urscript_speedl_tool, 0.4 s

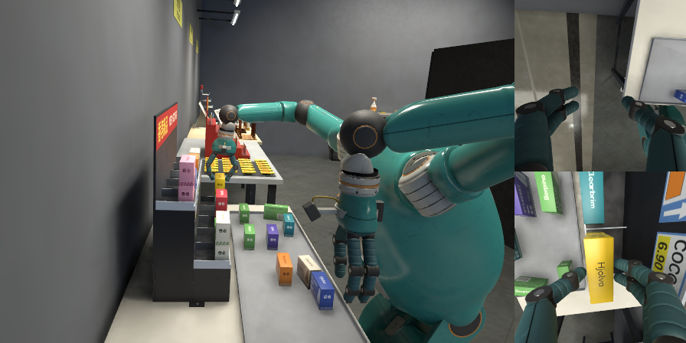R -119 359 1507, -9 100 -1, -99 -9 -11, 39, tips 0 -29 146, 12 28 147, -12 27 147. L 163 301 600, 0 100 0, -11 0 99, 62, tips 0 40 145, 12 -39 146, -12 -39 146. Base. Camera 1293, 1 21 98, 100 -6 0

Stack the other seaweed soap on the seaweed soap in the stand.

speedl(in_tool([0.002, -0.027, -0.120, 0.02, -0.01, 0.02]), a=5) # right
rq_move(130) # right
set_thumb([0.000, -0.022, 0.000]) # right
set_index([0.000, 0.020, 0.000]) # right
set_middle([0.000, 0.023, 0.000]) # right
speedl(in_tool([0.000, 0.000, 0.000, 0.00, 0.00, 0.00]), a=5) # left
rq_move(130) # left
set_thumb([0.000, 0.000, 0.000]) # left
set_index([0.000, 0.000, 0.000]) # left
set_middle([0.000, 0.000, 0.000]) # left
set_base([0.000, 0.000, 0.000])
